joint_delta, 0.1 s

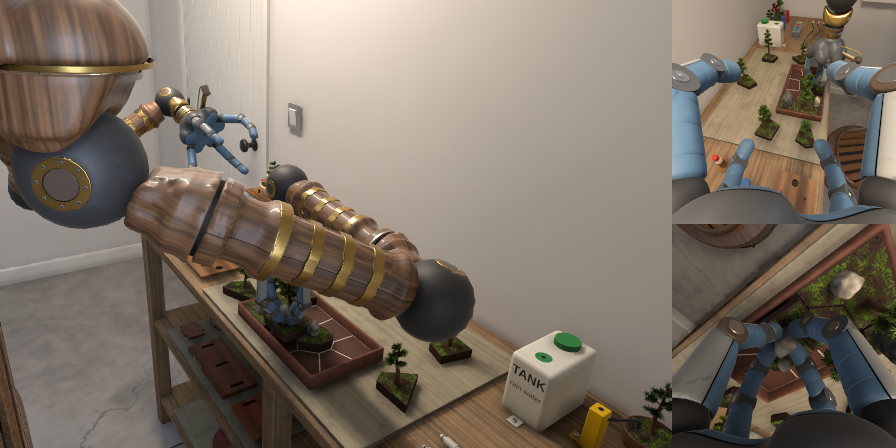R joints 30 67 -97 123 67 -97 84, 478 2 95, 0 0 -100, 99 15 0, 17, tips 0 -16 178, 21 0 178, -1 20 179, -24 0 178. L joints 92 49 -66 109 121 -91 77, 538 384 337, 22 -91 -34, -63 -40 67, 131, tips 0 76 179, 76 0 179, 0 -75 179, -76 0 179. Torso joints 398. Base. Camera -12 -808 690, 56 74 -38, 81 -58 6

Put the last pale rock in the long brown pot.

R501499495502492503499485t500507496i489502495m503486493r511502495 L500500500500500500500501t500500500i499500501m500500500r499500500 B500500500
